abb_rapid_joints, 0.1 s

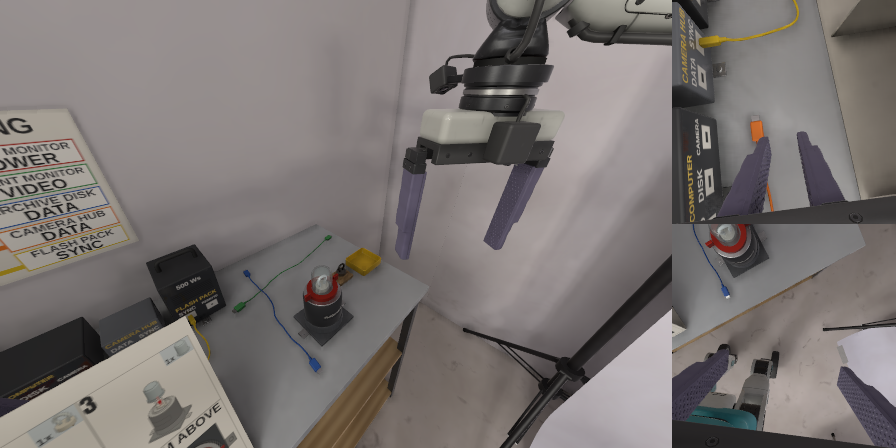R joints 144 43 -114 101 -50 98 -127, 387 -211 1210, 0 0 -100, 0 -100 0, 128. L joints 98 91 -118 93 -71 58 -61, 401 479 873, 21 -31 -93, -82 -58 0, 32. Torso joints 399. Base. Camera 159 -14 1392, 85 -13 -51, -16 -99 0
T_ROB_R: MoveAbsJ [143.9,42.8,-113.7,101.5,-50.2,98.2,-126.7], vmax, fine, tool0;
T_ROB_R: g_MoveTo 128.0;
T_ROB_L: MoveAbsJ [98.3,90.8,-118.4,93.2,-70.8,57.9,-61.2], vmax, fine, tool0;
T_ROB_L: g_MoveTo 31.7;
Set_torso [399.3];
Set_base [0.0,0.0,0.0];

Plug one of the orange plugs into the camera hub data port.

T_ROB_L: MoveAbsJ [94.8,82.9,-119.4,85.0,-65.3,54.0,-64.2], vmax, fine, tool0;
